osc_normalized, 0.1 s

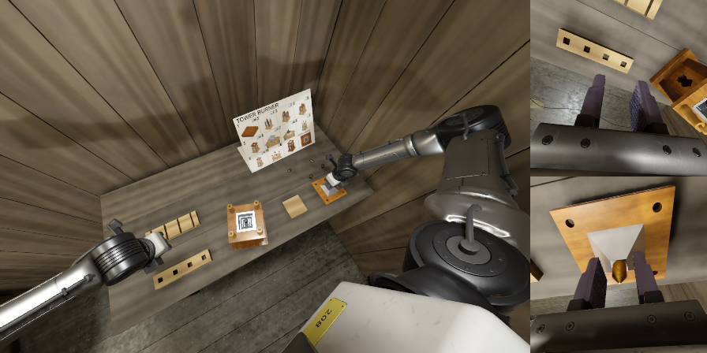R 271 -513 872, 0 0 -100, -22 -98 0, 34. L 441 166 1093, 21 0 -98, -1 -100 0, 32. Base. Head -40 63. Camera 208 -41 1646, 35 -29 -89, -65 -76 0

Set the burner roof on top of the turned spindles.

[0.000, 0.000, 0.000, 0.000, 0.000, -0.007, 1.00, 0.000, 0.000, 0.000, 0.000, 0.000, 0.000, 0.31, 0.000, 0.000, 0.000, 0.000, 0.000]
